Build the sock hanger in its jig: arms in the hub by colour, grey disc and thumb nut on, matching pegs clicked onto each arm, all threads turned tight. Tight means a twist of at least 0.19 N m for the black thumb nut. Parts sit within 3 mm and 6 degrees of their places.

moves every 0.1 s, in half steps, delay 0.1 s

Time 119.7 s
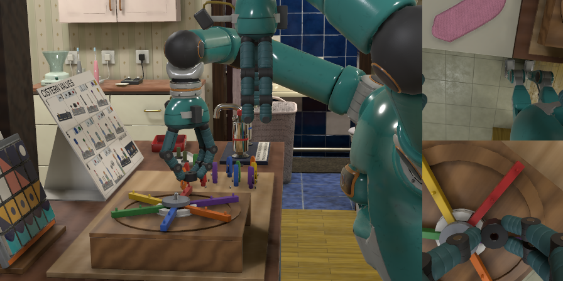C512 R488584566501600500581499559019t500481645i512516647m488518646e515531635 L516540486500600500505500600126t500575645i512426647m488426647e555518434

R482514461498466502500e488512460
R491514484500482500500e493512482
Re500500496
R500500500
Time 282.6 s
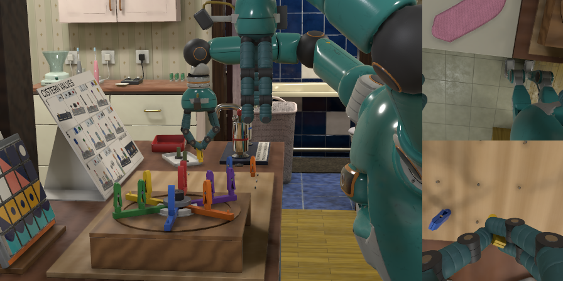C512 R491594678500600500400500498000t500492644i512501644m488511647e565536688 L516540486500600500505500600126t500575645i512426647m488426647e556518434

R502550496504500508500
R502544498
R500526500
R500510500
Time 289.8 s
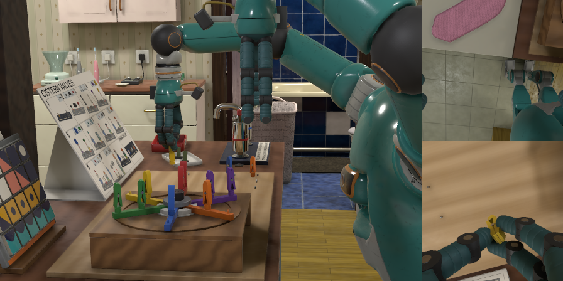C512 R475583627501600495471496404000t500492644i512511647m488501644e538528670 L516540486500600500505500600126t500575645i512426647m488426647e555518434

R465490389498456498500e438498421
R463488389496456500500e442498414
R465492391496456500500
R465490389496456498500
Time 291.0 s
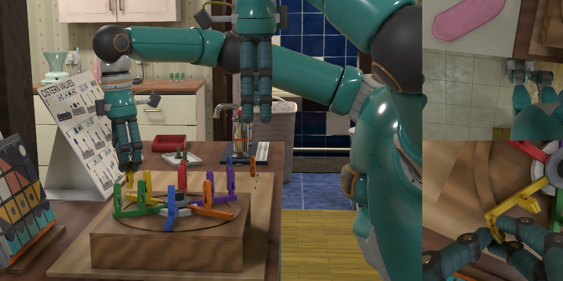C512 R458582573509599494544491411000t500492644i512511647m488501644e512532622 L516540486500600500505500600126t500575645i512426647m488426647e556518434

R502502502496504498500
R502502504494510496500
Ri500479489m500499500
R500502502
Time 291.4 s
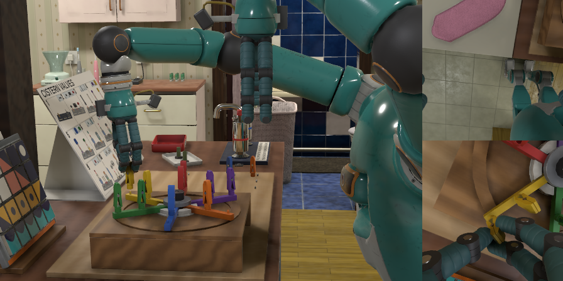C512 R458582573510599491541488410000t500492644i512511647m488501644e512533624 L516540486500600501505499600126t500575645i512426647m488426647e556518434

R500504500
R500506500
R500508500
R500510500
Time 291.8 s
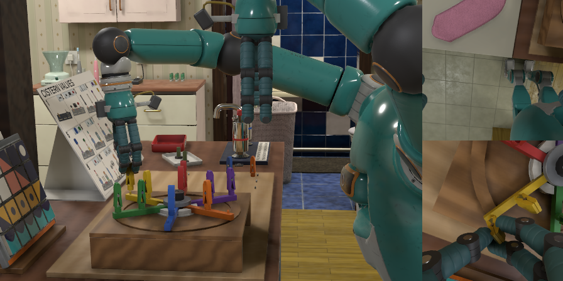C512 R458583573510599491540488409000t500492644i512511647m488502645e512533624 L516540486500600501505499600126t500575645i512426647m488426647e556518434

R500512500
R500514500
R500520498i500478488
R502524498
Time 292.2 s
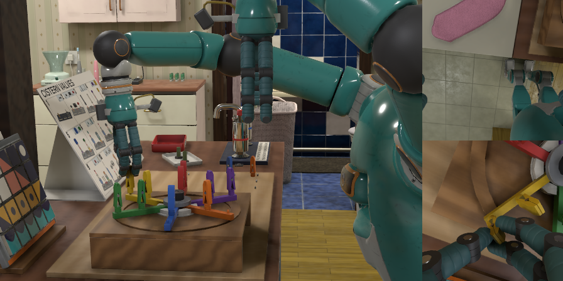C512 R458584573510599491540488409000t500492644i512511646m488501644e512534625 L516540486500600501505500600126t500575645i512426647m488426647e556518434

R500524498
Ri500480490m500500501
R500512500
R500504500
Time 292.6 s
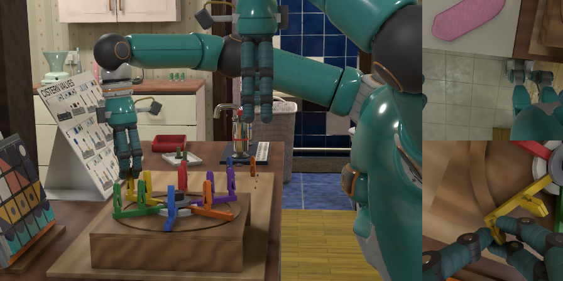C512 R458585573509599490540487409000t500492643i512511646m488501644e512535625 L516540486500600500505500600126t500575645i512426647m488426647e556518434

R500500500t500513494i500477489
R500498502500500500500
hold
hold
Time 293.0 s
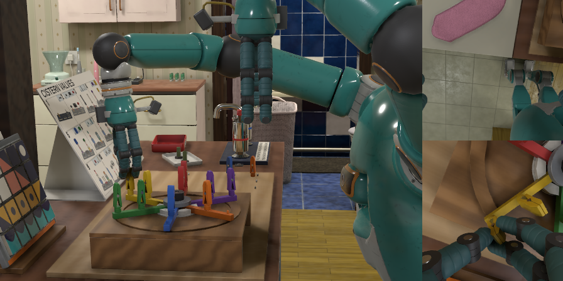C512 R458585573510599491540487409000t500492644i512512646m488502645e512534625 L516540486500600501505499600126t500575645i512426647m488426647e556518434

hold
R500504498t500507497i500488495
R500510500t500500499i500499500
R500510500t500498500i500501500m500502500
R500510500t500497500i500503500m500503500
Rt500497500i500503499m500505500
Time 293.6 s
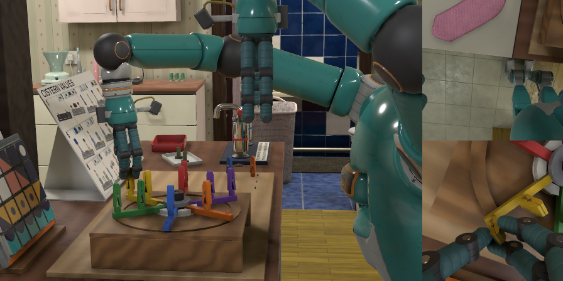C512 R458585573510599490540487409000t500490644i512513647m488501645e512535625 L516539486500600500505500600126t500575645i512426647m488426647e556518434

R500496500t500492501i500507500m500515501
R500468500t500483501i500517500m500526501e506482492
R502444502t500486501i500513500m500521501e509468488
R511450514i500506500m500512501
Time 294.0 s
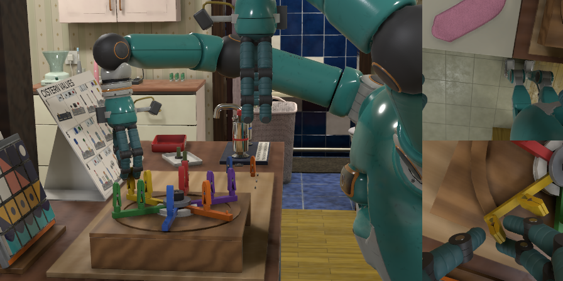C512 R458584574510599491540487409020t500481645i512521647m488515646e512534625 L516540486500600500505500600126t500575645i512426647m488426647e555518434

R519470531500498500500
R535490563502494502500t500498500
R552500588502492502500
R562508601502492502500e547490618
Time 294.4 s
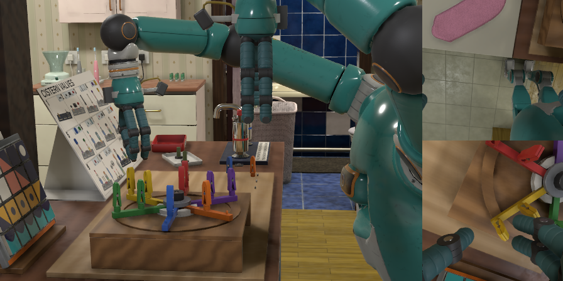C512 R463576580509599492542489410038t500473645i512527646m488527646e515529632 L516540486500600501505499600126t500575645i512426647m488426647e556518434

R562510601502492502500e555496612
R565512603502492502500e561498603
R565516603502492500500
R565516603502492500500
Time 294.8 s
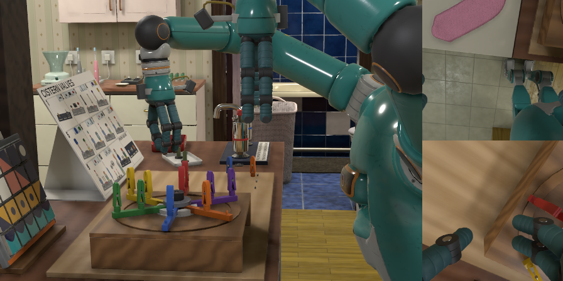C512 R476578603507600493547491412038t500472645i512527646m488527646e527528657 L516539486500600501505499600126t500575645i512426647m488426647e556518434

R563516603502492502500
R563518603504492502500
R562518601504492502500e587514568
R562520601502492502500e595514562
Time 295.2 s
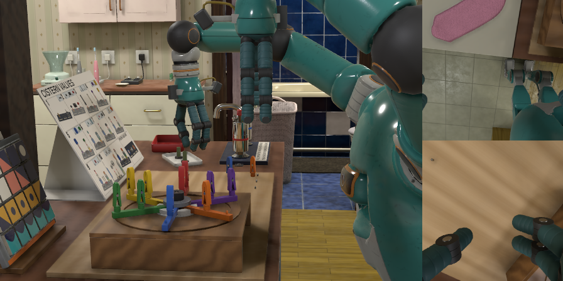C512 R490582625505600496552494415038t500472645i512527646m488527646e544531676 L516540486500600501505499600126t500575645i512426647m488426647e555518434

R562520601502492502500
R563522603502492502500
R563520603502492502500
R563522603502492502500
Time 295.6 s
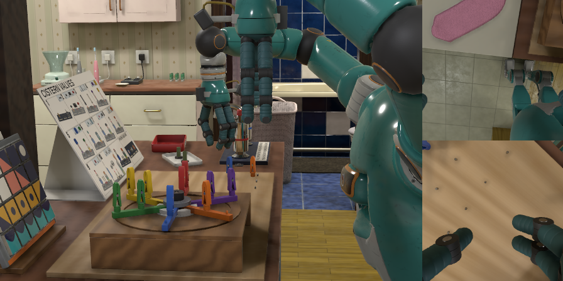C512 R503586647503600497557496418038t500472645i512527646m488527646e565535688 L516540486500600501505499600126t500575645i512426647m488426647e556518434

R562524599502492502500
R560526597502492502500
R558528592502492502500
R545528572502494502500e564518501
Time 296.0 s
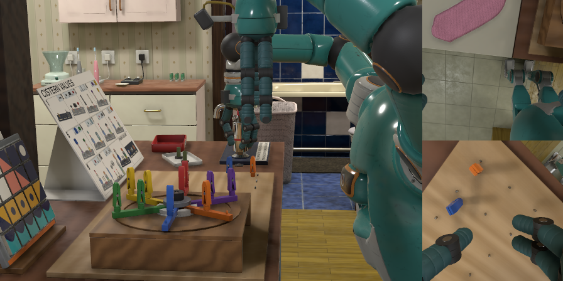C512 R516591669501600499562498422038t500472645i512527646m488527646e587540693 L516540486500600501505499600126t500575645i512426647m488426647e556518434

R530526549502496502500e542516500
R513516525
hold
R500500500
